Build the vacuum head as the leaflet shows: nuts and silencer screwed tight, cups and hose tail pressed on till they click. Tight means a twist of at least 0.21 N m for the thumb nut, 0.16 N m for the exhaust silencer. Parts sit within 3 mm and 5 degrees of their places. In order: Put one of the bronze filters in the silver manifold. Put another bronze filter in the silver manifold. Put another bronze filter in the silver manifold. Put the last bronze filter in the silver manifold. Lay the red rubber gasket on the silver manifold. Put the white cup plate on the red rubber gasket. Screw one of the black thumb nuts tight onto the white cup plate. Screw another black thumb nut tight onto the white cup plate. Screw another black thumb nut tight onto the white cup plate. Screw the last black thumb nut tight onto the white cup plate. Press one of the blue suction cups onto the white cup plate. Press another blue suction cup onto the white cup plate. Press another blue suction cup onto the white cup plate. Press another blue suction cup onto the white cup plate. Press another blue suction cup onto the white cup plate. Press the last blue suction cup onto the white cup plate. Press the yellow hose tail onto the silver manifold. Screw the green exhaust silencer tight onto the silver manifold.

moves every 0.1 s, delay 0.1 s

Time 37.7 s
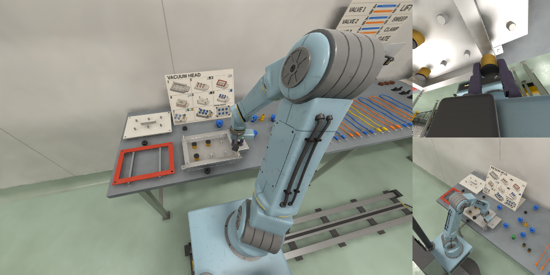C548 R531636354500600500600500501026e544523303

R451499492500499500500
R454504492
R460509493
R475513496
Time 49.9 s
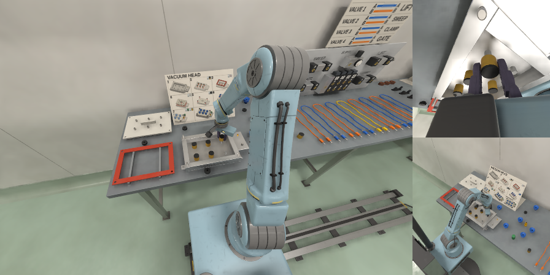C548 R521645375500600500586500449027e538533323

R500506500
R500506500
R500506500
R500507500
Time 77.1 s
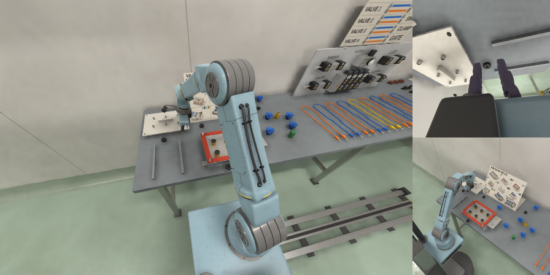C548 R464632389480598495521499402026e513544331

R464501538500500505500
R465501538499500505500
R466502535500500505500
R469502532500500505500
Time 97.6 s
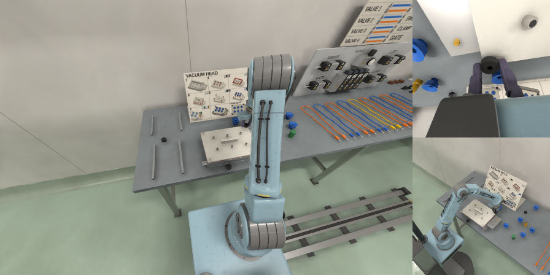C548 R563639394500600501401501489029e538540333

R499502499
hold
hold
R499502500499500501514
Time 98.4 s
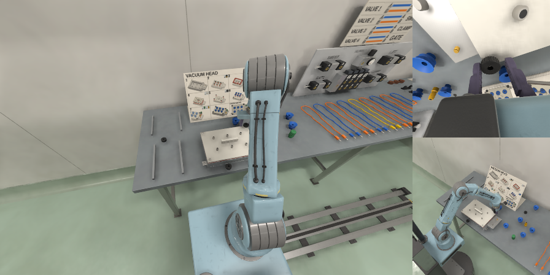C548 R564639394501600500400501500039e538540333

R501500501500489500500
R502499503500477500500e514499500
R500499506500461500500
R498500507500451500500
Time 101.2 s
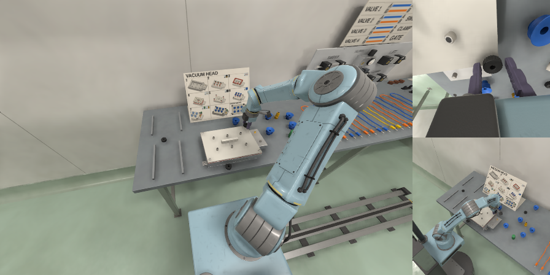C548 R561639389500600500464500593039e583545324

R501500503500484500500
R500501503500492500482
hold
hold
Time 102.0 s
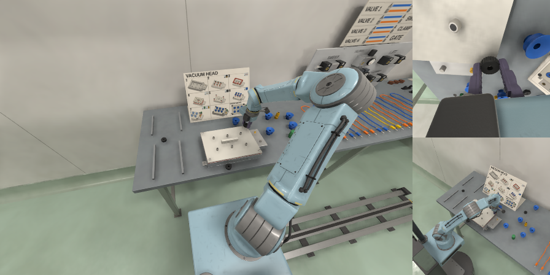C548 R562639390501600500450500586029e584546325

R499499499500515500500
R497500499500528500500
R495500499500541500500
R494500499500549500500
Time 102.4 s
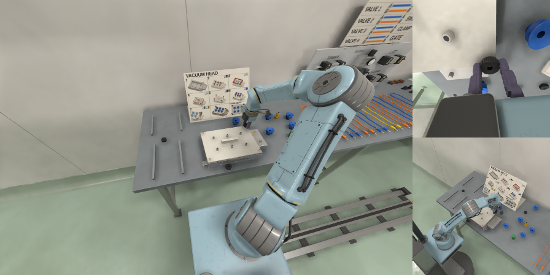C548 R561639390500600500478500598029e582545325

R494500501500552500500e485493501
R494500502500553500500e486495502
R495500503500553500500
R495500504500552500500
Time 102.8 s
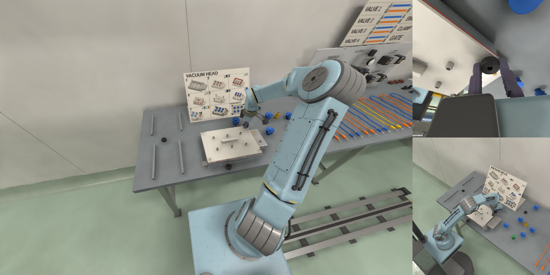C548 R558639391500600500562500578029e573541326

R496500505500553500500
R497500505500553500500
R498500506500552500500
R499500506500552501500
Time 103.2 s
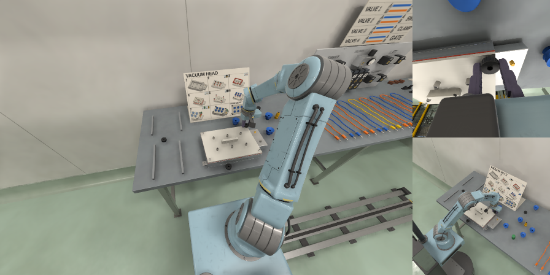C548 R556639393500600500600500510029e565540328

R501500506500553500500
R502500506500553500500e488500504
R503500505500552501500
R504500504500552501500
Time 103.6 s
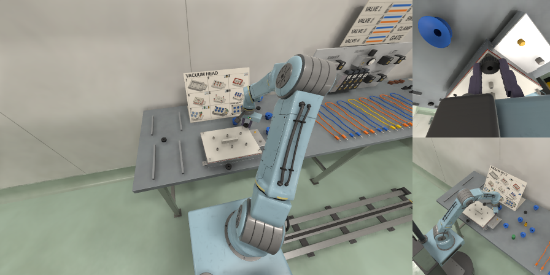C548 R557639395500600500582500443029e560540330

R505500503500552500500
R505500502500553500500
R505500501500552500500
R506500500500553500500
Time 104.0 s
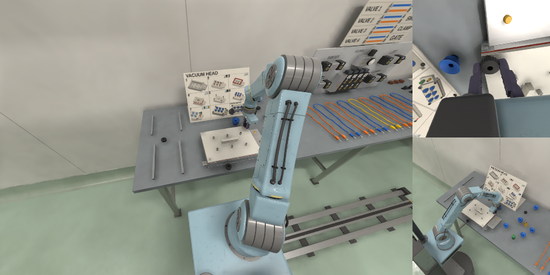C548 R559639397500600500506500400029e552540332

R506500499500553500500e489500502
R505500498500551500500
R505500496500553501500
R504500495500553500500
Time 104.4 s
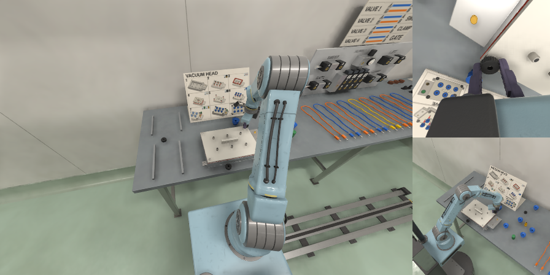C548 R562639396500600500440500420029e548540332

R503500495500552500500
R502500495500548500500
R500500496500538500500
R500500497500526501500
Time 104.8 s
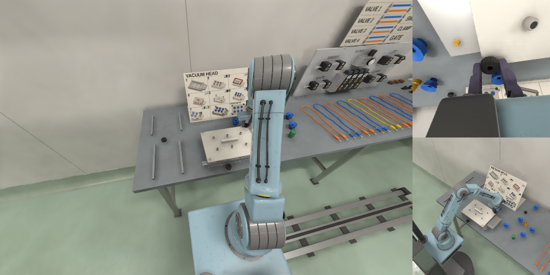C548 R563639394501600500401501483029e540540333

R499500499500512500500e500499500
hold
hold
hold
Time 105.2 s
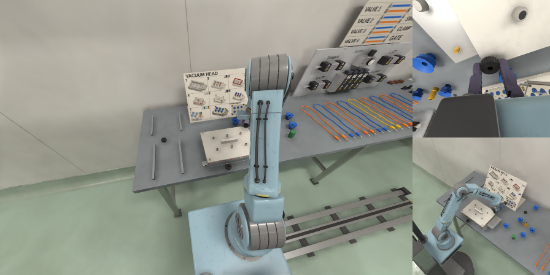C548 R563640394501600500400501500029e539540333

R499500500500499501514
R499500500500499501510
hold
hold
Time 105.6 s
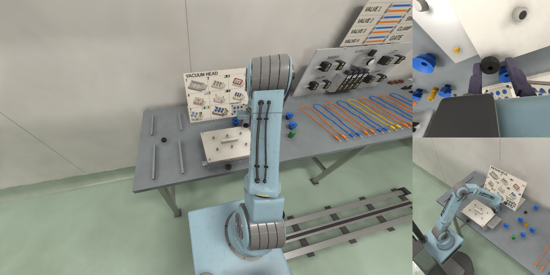C548 R563640394500600500400500500039e539540333

R499500501500497500500
R501500502500490500500
R502500504500478500500
R500500506500462500500
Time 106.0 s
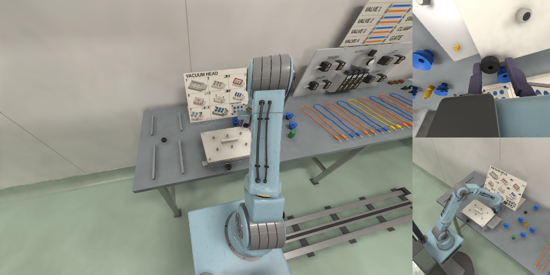C548 R564639394500600500401500483039e541540333

R498500507500451500500
R496500506500447500500
R494501505500448500500
R493500504500448500500
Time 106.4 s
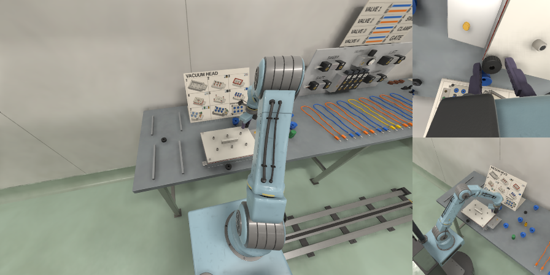C548 R563640397500600500433500426039e546540333

R492500503500447500500
R492500501500448500500e516500497
R492500500500447500500
R493500498500447500500
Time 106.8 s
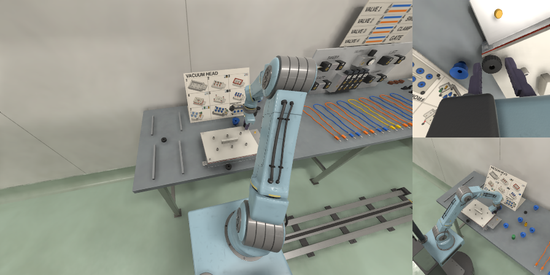C548 R559639398500600500518500402039e554540332

R492500496500448500500
R493500495500448500500
R495500494500448500500
R496500492500447500500
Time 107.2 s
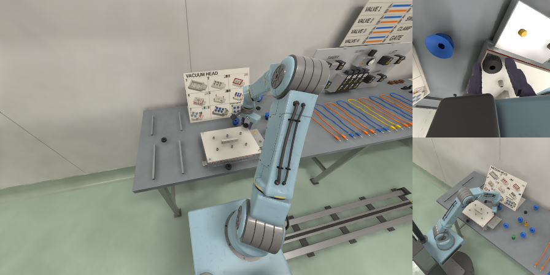C548 R556640396500600500577500437039e557540331

R497500492500448500500e518500493
R499500492501449500500
R502500492500447500500
R503499492500448500500
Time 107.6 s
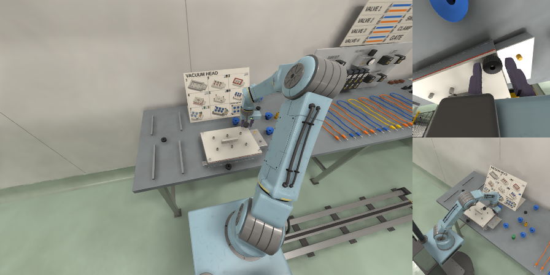C548 R555639392500600500598500521039e566540328

R504500493500447500500
R506500494500447500500
R506500495500448500500
R508500496500447500500e522506495
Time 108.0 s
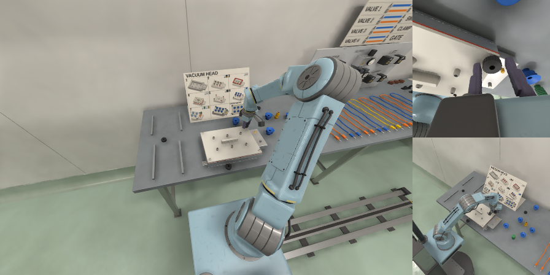C548 R558639389500600500552500585039e573541325

R508500497500448500500
R508501500500449500500
R507500501500453500500
R506500502500461501500
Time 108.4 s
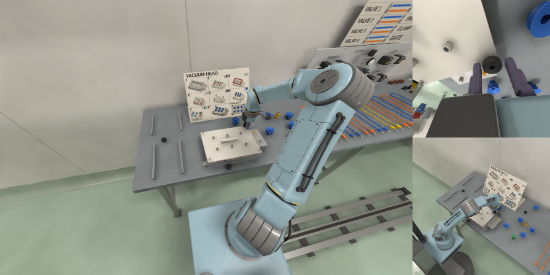C548 R561639389501600500478501598039e582544324

R504500503500472501500
R501500503500483500500
R500500503500491500482
hold
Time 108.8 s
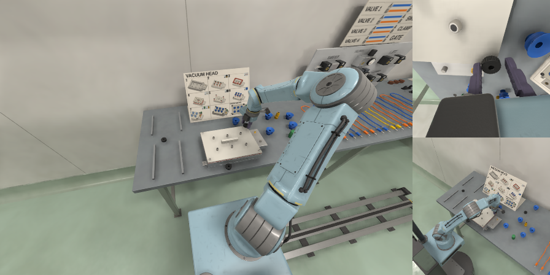C548 R562639390500600500450501586038e584546325

hold
hold
hold
hold
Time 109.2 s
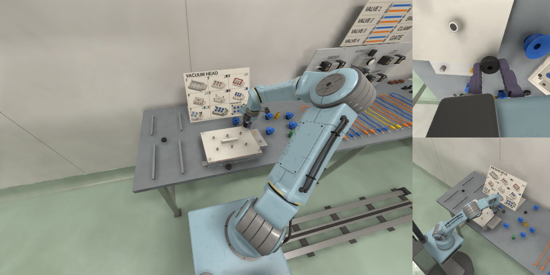C548 R562639390500600500449500586029e584546325

R500500499500504500500
R499500499500514500500
R497500499500526500500e494496500
R495500499500540500500
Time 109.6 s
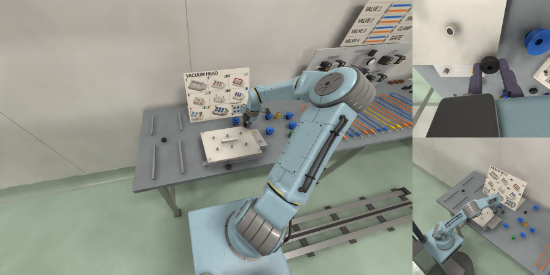C548 R561639390500600500469500595029e583545325

R494500499500549500500
R494500500500552500500
R494500502500552500500e484494503
R494500503500553500500e484495504
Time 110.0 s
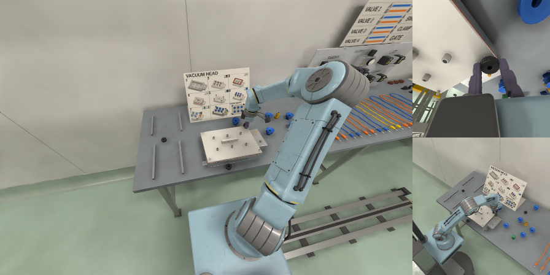C548 R558639390500600500543500590029e576542326

R495500504500553500500e482496504
R496500505499553500500e482497505
R497500505499553500500e483498505
R498501506500552500500
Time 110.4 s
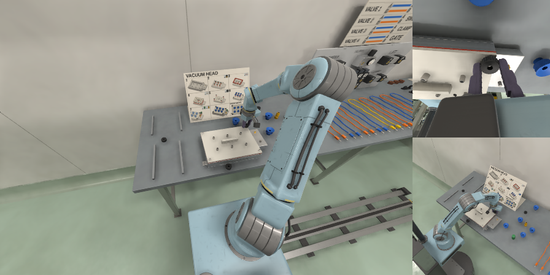C548 R557639392500600500595500531029e568540327

R499501506500553500500
R501501506499552500500
R502501506499552501500
R503501505500552501500
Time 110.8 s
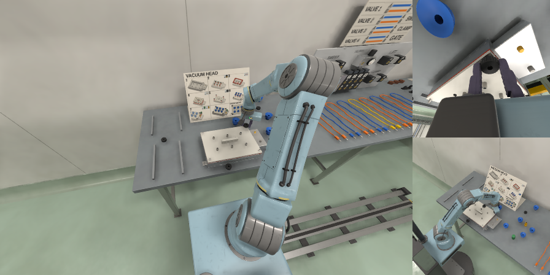C548 R557639395500600500588500453029e560540330

R504501504500552500500e488500504
R505501504500552500490e490501504
R505501502500552501500
R506501501500553500500
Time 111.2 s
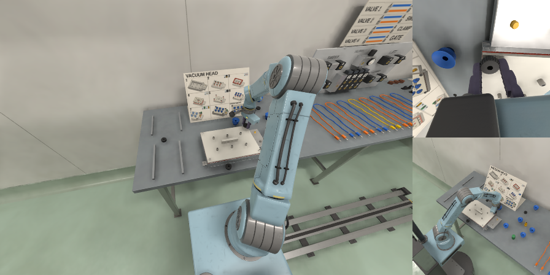C548 R558639397500600500537500407029e556540331

R506501500500552500500
R506501499500553500500
R506501498500553500500
R505501496500552500500
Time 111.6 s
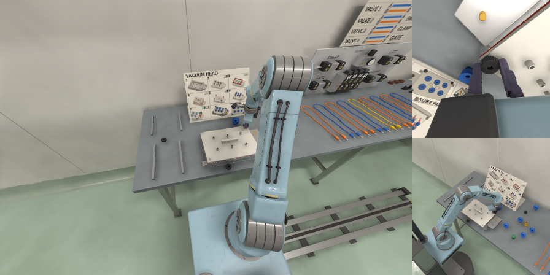C548 R561639397500600500450500413029e548540332

R504501496500552500500e488499501
R503501495500552500500
R502501495500550501500
R501501495500540501500
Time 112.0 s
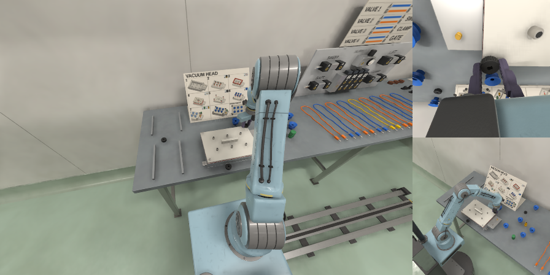C548 R563640395501600500406501465029e543540333

R500501497500528500500
R499501498500514500500
hold
hold
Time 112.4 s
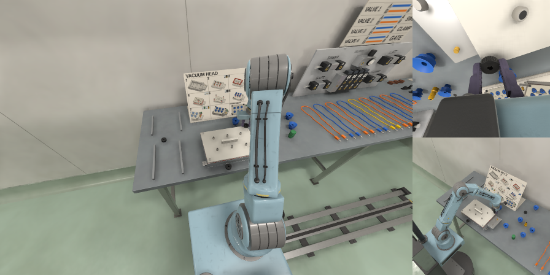C548 R563640394501600500400501500029e539540333

R499501500500499500514
R499501500500499500510
hold
hold
